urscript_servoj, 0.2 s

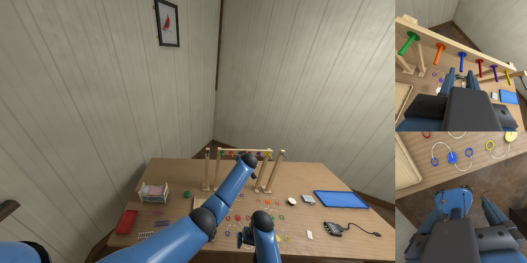R joints -7 2 113 0 -115 7, 428 -171 981, 0 0 -100, 0 -100 0, 94. L joints -33 52 56 -26 -61 52, 783 -133 1209, 80 -6 -60, 15 -95 29, 29. Torso joints 802. Camera 119 18 1753, 85 17 -50, 20 -98 0
servoj([-0.1275, 0.0290, 1.9786, -0.0002, -2.0076, 0.1275]) # right
rq_move(0) # right
servoj([-0.5675, 0.9156, 0.9855, -0.4457, -1.0733, 0.9052]) # left
rq_move(175) # left
set_torso([0.802])

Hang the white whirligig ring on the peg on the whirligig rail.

servoj([-0.1279, 0.0282, 1.9799, -0.0002, -2.0080, 0.1278]) # right
servoj([-0.5553, 0.9449, 0.9236, -0.4430, -1.0377, 0.9095]) # left
rq_move(255) # left
